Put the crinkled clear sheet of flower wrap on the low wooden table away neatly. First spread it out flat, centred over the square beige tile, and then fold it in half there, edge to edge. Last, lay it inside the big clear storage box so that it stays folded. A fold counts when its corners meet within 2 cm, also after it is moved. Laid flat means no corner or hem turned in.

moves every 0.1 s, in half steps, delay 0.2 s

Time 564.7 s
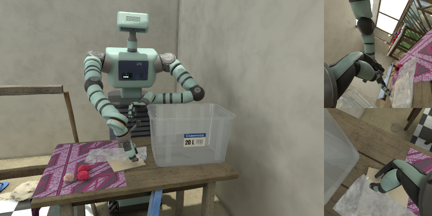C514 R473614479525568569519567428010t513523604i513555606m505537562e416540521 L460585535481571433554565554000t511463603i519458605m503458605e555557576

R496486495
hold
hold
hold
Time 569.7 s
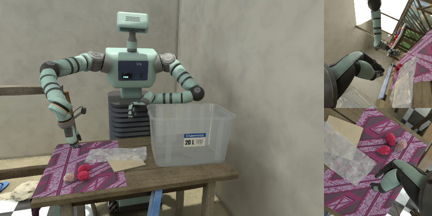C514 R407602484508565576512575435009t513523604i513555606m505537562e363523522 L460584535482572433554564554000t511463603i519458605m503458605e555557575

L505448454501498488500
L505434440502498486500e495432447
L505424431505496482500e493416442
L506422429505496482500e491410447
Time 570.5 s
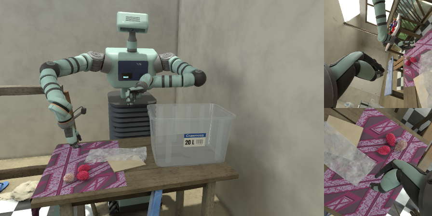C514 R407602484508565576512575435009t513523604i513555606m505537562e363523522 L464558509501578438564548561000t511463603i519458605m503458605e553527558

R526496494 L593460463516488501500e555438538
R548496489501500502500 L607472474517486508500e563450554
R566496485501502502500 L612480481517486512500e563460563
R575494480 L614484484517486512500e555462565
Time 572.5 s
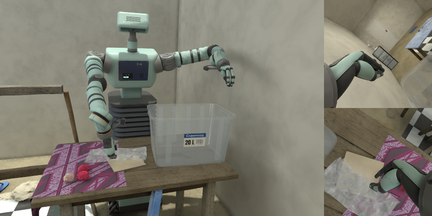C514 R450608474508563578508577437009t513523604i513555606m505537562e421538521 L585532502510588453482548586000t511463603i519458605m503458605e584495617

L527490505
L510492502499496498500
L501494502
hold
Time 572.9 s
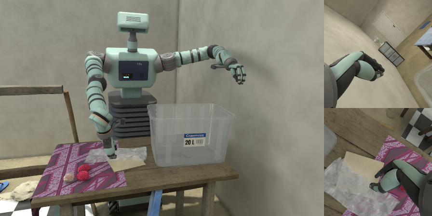C514 R450608474508563577508577437009t513523604i513555606m505537562e420538521 L593530503513586451475550583000t511463603i519458605m503458605e584495618

R497494508
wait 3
R494494507 L495496503
hold
L496496502
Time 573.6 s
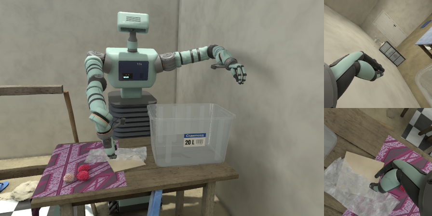C514 R451608474508563578508577437009t513523604i513555606m505537562e420538521 L593530504514586452475550583000t511463603i519458605m503458605e584495618

hold
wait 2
Re472494487
Re453492480 L496494502
Re460494481
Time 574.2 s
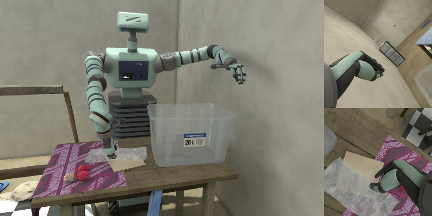C514 R451608474508563577508577437009t513523604i513555606m505537562e418537520 L593530504513586452475550583000t511463603i519458605m503458605e584495618

Re471498485
R496492506e475500485
Re478500486 Le500510496
Re482502486 Le500514496
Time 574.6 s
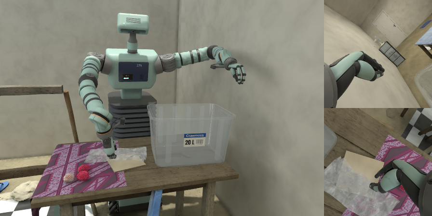C514 R450608475508563578508577437009t513523604i513555606m505537562e409535515 L592530503514586452475550583000t511463603i519458605m503458605e584496618

Re484506485 Le502516495
Re484506485 Lt500498500e500518496
Re484508485 Le500518496
Re487508486 Le502518495
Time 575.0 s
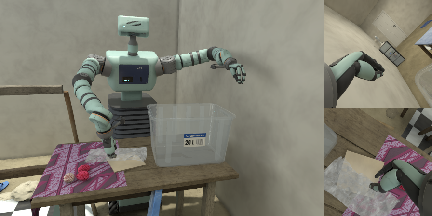C514 R450608475508563577508577437009t513523604i513555606m505537562e403535512 L592530504514586452475550583000t511463603i519458605m503458605e585499618

Re490508487 Le502520495
Re492510488 Le501520493
Re493510490 Le501518493
Re495510489 Le501518493
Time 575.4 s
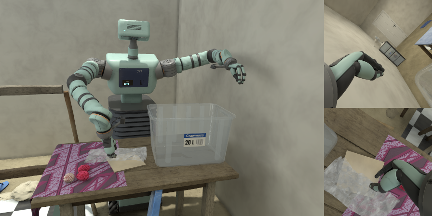C514 R450608475508563577508577437009t513523604i513555606m505537562e398536509 L592530504514586452475550583000t511463603i519458605m503458605e585503619

Re498510490 Le501518493
R496498502e498510492 Le501516493
Re501510493
L498498501
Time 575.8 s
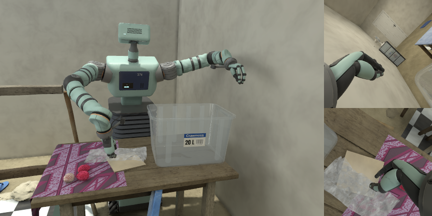C514 R450608475508563577508577437009t513523604i513555606m505537562e396536508 L592530504514586452475550583000t511463603i519458605m503458605e585505619

R499498503e505510496 Le501510493
Re505510496
hold
hold
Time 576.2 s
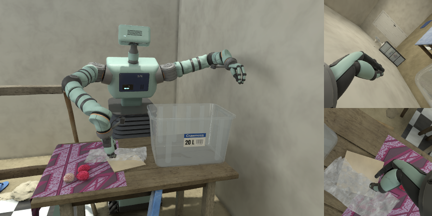C514 R450608475508563577508577437009t513523604i513555606m505537562e394537507 L592530504514586451475550583000t511463603i519458605m503458605e585507619

L497496504
hold
Lt500499499
hold
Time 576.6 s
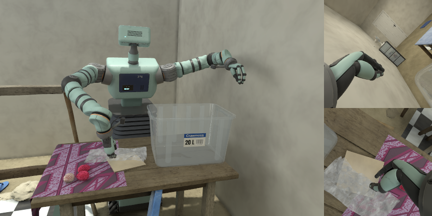C514 R450608475508563577508577437009t513523604i513555606m505537562e394537506 L592530504514586451475550583000t511463603i519458605m503458605e585507619

R498504505503498501500
R498514510
R500526513503498501500
R500534515505498502500
R500528518
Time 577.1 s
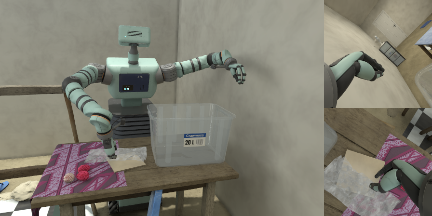C514 R450610476507562578508578438009t513523604i513555606m505537562e395540507 L592530504514586451475550583000t511463603i519458605m503458605e585507619

R499516521503500501500
R497506521
R495500522
R494498520
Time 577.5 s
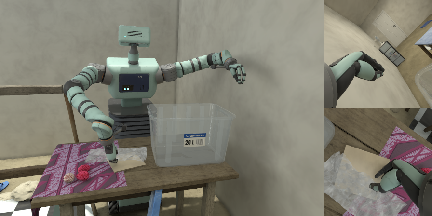C514 R450616480506559580508580441009t513523604i513555606m505537562e395542507 L592530503514586451475550583000t511463603i519458605m503458605e585507619

R494498520
R496498520
R497496517
R497496512
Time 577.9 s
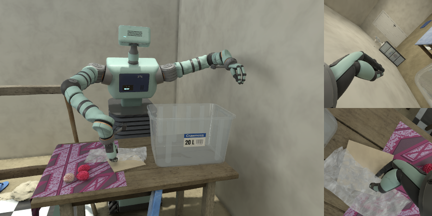C514 R450617484506559580508580440009t513523604i513555606m505537562e392541507 L592530504514586451475550583000t511463603i519458605m503458605e585507619

Lt500498500
R497498504
hold
hold
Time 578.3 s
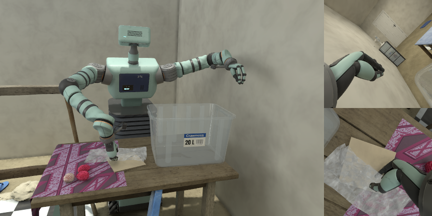C514 R449616486506559580508580440009t513523604i513555606m505537562e390541507 L592530504514586451475550583000t511463603i519458605m503458605e585507619

hold
hold
R499498498
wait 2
Ri500498500
Rt500504500i500494500
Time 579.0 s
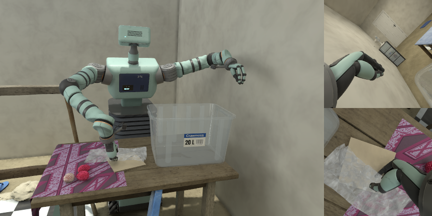C514 R449617485506559580508580441009t513523604i513555606m505537562e391541507 L592530504514586451475550583000t511463603i519458605m503458605e585507619

hold
Rt500504500i501493499
Rt500504500i501493499
hold
Rt500504500i501496500
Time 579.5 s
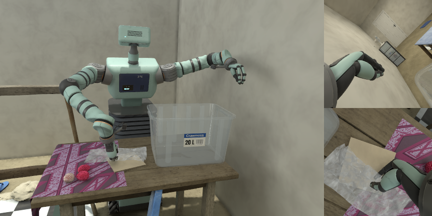C514 R449617485506559580508580440003t513527604i513549606m505537562e391541507 L592530504514586451475550583000t511463603i519458605m503458605e585507619

Rt500504500i501497500
Ri500497499
Rt499504500i500496499
Rt499505500
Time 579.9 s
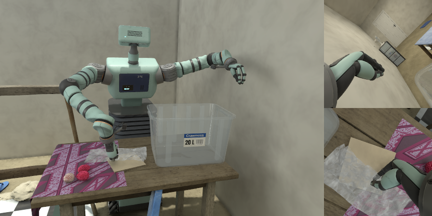C514 R449617485506559580508580440000t513531605i514543605m505537562e391541507 L592530504514586451475550583000t511463603i519458605m503458605e585507619

Rt500506500
Rt500507499i501494498
Rt500506498i501495498
Rt501510497i502490497m500500498
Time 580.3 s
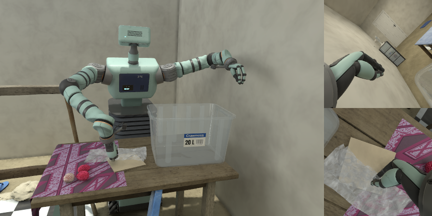C514 R449617485506559580508580440000t512532606i514544606m505537562e391541507 L592530504514586451475550583000t511463603i519458605m503458605e585507619

Rt501512496i502487496m500500497
hold
Rm500500497
hold
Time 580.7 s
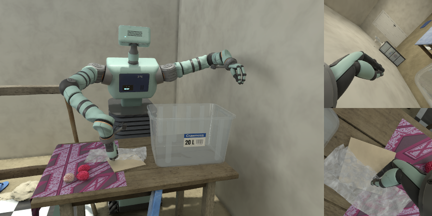C514 R449617485506559580508580440000t513532606i514543605m505537560e391541507 L592530504514586451475550583000t511463603i519458605m503458605e585507619

Rm500500497
hold
Rm500500497
R496490502
R495480503m500500498
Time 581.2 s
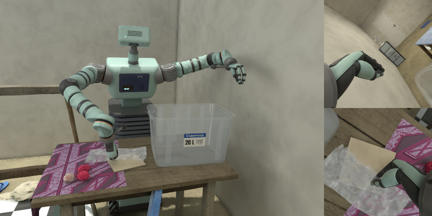C514 R449617485506559580508580440000t513532606i514543605m505537557e391541507 L592530504514586451475550583000t511463603i519458605m503458605e585507619

R495470504m500500498
R493460503m500501498
R491456504
R488456503
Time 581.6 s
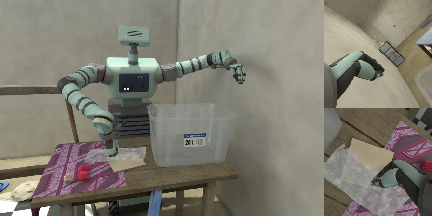C514 R449611486506559580508580440000t513532606i514543605m505537553e388537507 L592530504514586451475550583000t511463603i519458605m503458605e585507619

R488456503498500501500
R487456501497500499500
R483446501495500498500
R477434502493500499500
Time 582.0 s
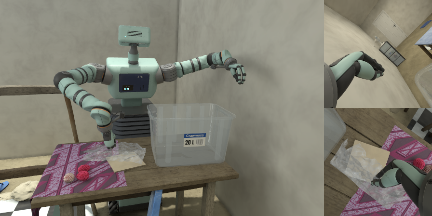C514 R446602486506561579508579439000t513532606i514543605m505538553e384531507 L592530504514586451475550583000t511463603i519458605m503458605e585507619

R471424500491500500500e469450510
R471420500490500498500
R473418499490500498500
R473416499490500498500
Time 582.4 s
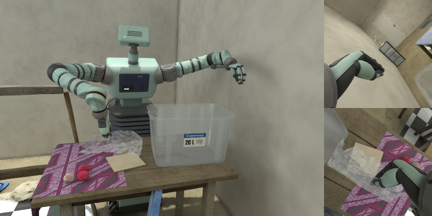C514 R442589486507565575508575434000t513532606i514543605m505538553e378524509 L592530504514586451475550583000t511463603i519458605m503458605e585508619

R476416500489502496500
R479416503487502495500
R486418504485502496500
R493424503485502496500
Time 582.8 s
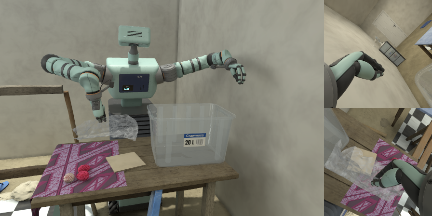C514 R436569485510573568509567427000t513532606i514543605m505538553e368511515 L592530504514586451475550583000t511463603i519458605m503458605e585508619

R496440502487502495500
R498462501492500497500
R499480503496500497500 Lt501499499
hold
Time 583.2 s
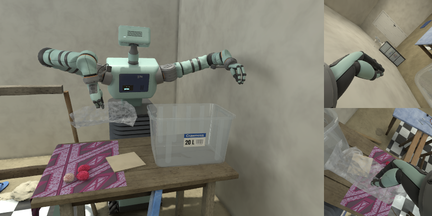C514 R435557485513579560510559420000t513532606i514543605m505538553e364506519 L592530504514586451475550583000t511463603i519458605m503458605e585508619

R498496501500500500500
hold
hold
hold
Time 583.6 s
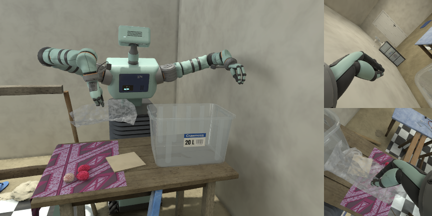C514 R435556485513579560510559420000t513532606i514543605m505538553e364506519 L592530503514586451475550583000t511463603i519458605m503458605e585508619

hold
hold
hold
hold
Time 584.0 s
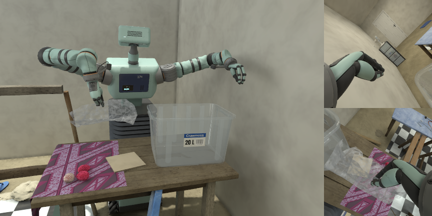C514 R435556485513579560510559420000t513532606i514543605m505538553e364506519 L592530504514586451475550583000t511463603i519458605m503458605e585508619

hold
hold
hold
hold
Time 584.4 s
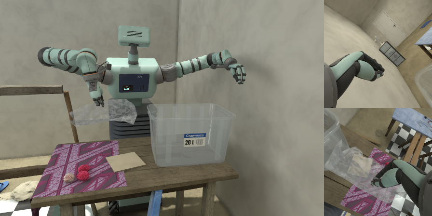C514 R435556485513579560510559420000t513532606i514543605m505538553e364506519 L592530504514586451475550583000t511463603i519458605m503458605e585508619

R502486504
R509472505497500499500
R517450508495500498500
R526430512492502497500
R535420514490502498500
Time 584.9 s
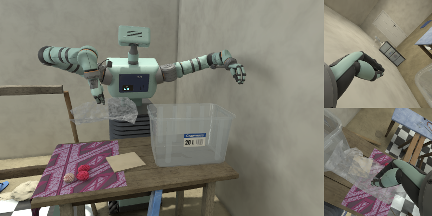C514 R437552486513580559511558419000t513532606i514543605m505538553e364505519 L592530503514586452475550583000t511463603i519458605m503458605e585508619

R545416516490500498500
R559424519492502497500
R572438522494502496500
R589454525494502496500e569466492
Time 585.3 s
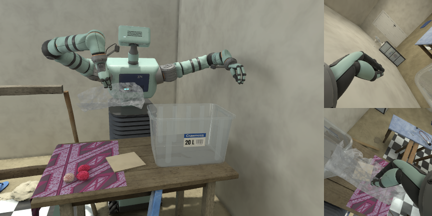C514 R446535488515583553511552415000t513532606i514543605m505538553e369497520 L592530504514586451475550583000t511463603i519458605m503458605e585508619

R601468528496504495500
R607478531495504494500
R610484532495504494500
R609488531496504495500
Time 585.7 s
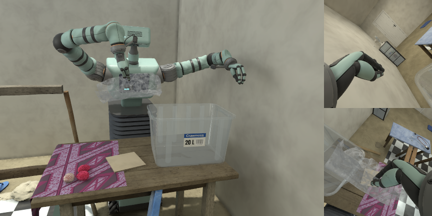C514 R470526494519585549510548413000t513532606i514543605m505538553e388488518 L592530504514586452475550583000t511463603i519458605m503458605e585508619

R607490530496504495500
R602492530497504493500
R595494528497504495500
R589498525497504495500
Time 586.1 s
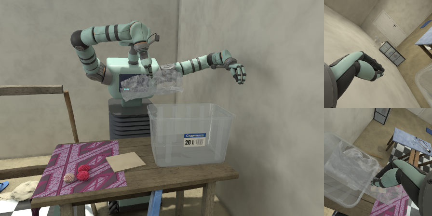C514 R494524500523586546509545411000t513532606i514543605m505538553e409486519 L592530504514586452475550583000t511463603i519458605m503458605e585508619

R584502525
R583504525500502496500
R583506525500502496500
R579508523497502495500
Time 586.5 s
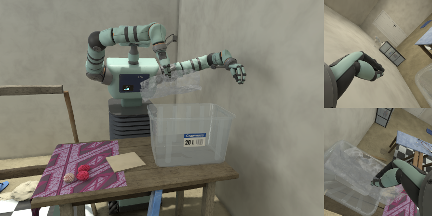C514 R514525506525586545508545411000t513532606i514543605m505538553e428487523 L592530504514586452475550583000t511463603i519458605m503458605e585508619

R569508521
R549506515500502496500
R528502509
R511500504
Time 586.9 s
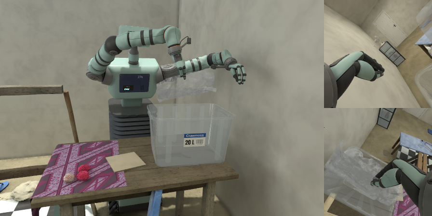C514 R530527510528585545508544411000t513532606i514543605m505538553e443492530 L593530504514586452475550583000t511463603i519458605m503458605e585508618

hold
hold
hold
hold
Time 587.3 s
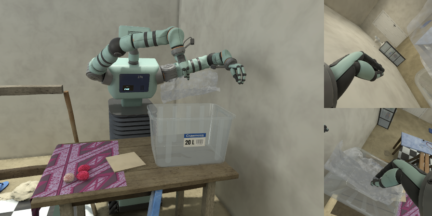C514 R532527510528585545508544411000t513532606i514543605m505538553e445493531 L592530504514586451475550583000t511463603i519458605m503458605e585508618

hold
hold
R495496503
hold
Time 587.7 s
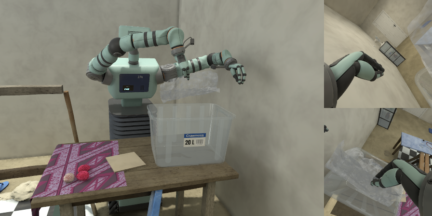C514 R532527510528585544508544411000t513532606i514543605m505538553e445493531 L592530504514586451475550583000t511463603i519458605m503458605e585508619

hold
hold
R496508502500498500500
R495522504501498502500
R494540505501498502500
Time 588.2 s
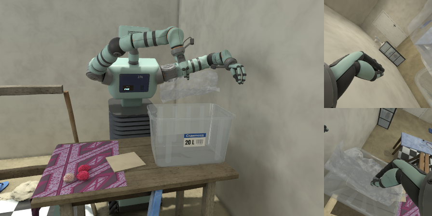C514 R532527510528585545508544411000t513532606i514543605m505538553e445493530 L592530504514586451475550583000t511463603i519458605m503458605e585508618

R492558506502496504500
R493568508502496504500e499528483
R493572510502496504500e502528486
R493574510503494505500e506534489
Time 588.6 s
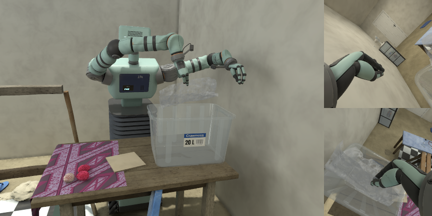C514 R531538511525585546509545411000t513532606i514543605m505538553e443497527 L592530504514586452475550583000t511463603i519458605m503458605e585508618

R493574508503494505500
R493572510501496506500
R493574510501496506500
R495572509501496506500
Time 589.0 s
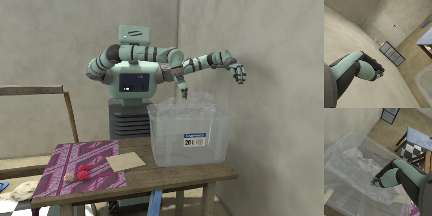C514 R530555513520585548511547413000t513532606i514543605m505538553e444504524 L592530504513586451475550583000t511463603i519458605m503458605e585507619

R495572509501496506500
R495568509500498504500
R494562507499498503500 Li500501500
R495558504501498502500
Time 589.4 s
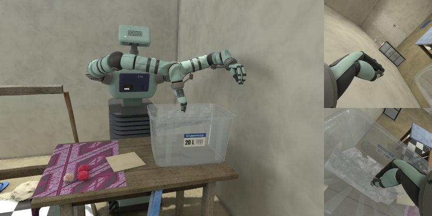C514 R529570514515586550511548413000t513532606i514543605m505538553e445510523 L592530503513586452475550583000t511463603i519458605m503458605e585507619

R497556504501500502500 Lt500499499
R497556504 Li499502499
R496554502
R496540502
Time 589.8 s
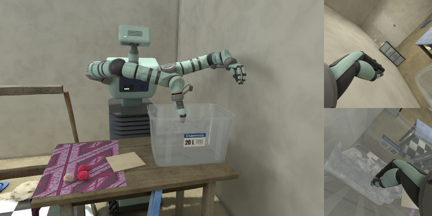C514 R529586515512586550511549414000t513532606i514543605m505538553e448520523 L592530504514586452475550583000t512463603i519457606m503458605e585507619

R496524502e509516505
R496510502
hold
hold
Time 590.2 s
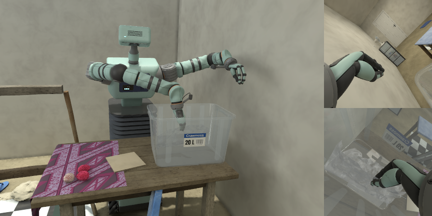C514 R529594515512586550511549413000t513532606i514543605m505538553e448524523 L592530504514586452475550583000t511464602i519458605m503458605e585508619

hold
hold
hold
R498496501
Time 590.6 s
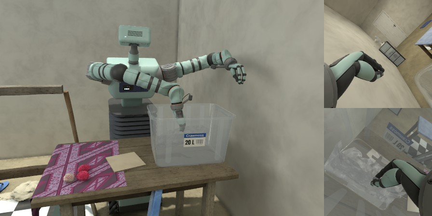C514 R529594515512586550511549413000t513532606i514543605m505538553e448524523 L592530504514586451475550583000t511464602i519458605m503458605e585507619

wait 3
Lt501498500
hold
hold
Re499522498
Re495538494
Re493544494
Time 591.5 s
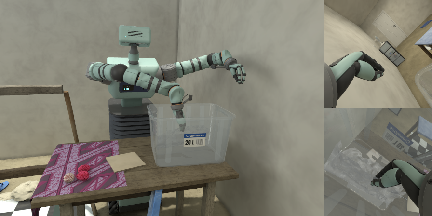C514 R529594515512586550511549413000t513532606i514543605m505538553e448525523 L592530504514586451475550583000t511463603i519458605m503458605e585507619

R500500500e497540499
R502504495497502499500e507528506
R507508490
R509510487496504500500
